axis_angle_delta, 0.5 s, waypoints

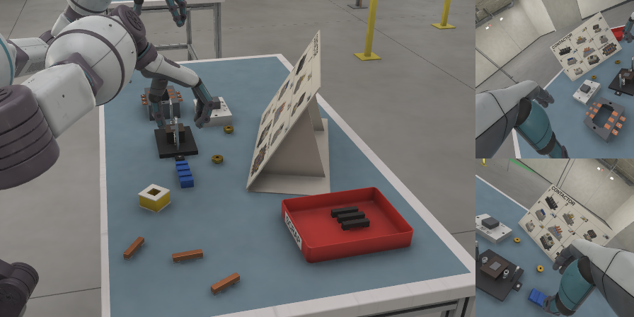R 649 142 143, 0 1 -100, 93 37 0, 65, tips 22 16 153, 29 101 155, 5 101 154. L 465 627 241, 0 0 -100, -100 0 0, 119, tips 21 14 152, 30 -130 154, 6 -130 154. Base. Camera 949 -972 676, -13 86 -49, 99 15 0

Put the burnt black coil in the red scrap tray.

right position: -5.4 13.9 -0.9; rotation: -0.76 -0.55 0.33 0.1; gripper: 6.5; thumb: 0.0 0.0 0.0; index: 0.0 0.0 0.0; middle: 0.0 0.0 0.0
left position: 0.0 0.0 0.0; rotation: -0.89 -0.43 -0.13 0.1
base: 0.0 0.0 0.0
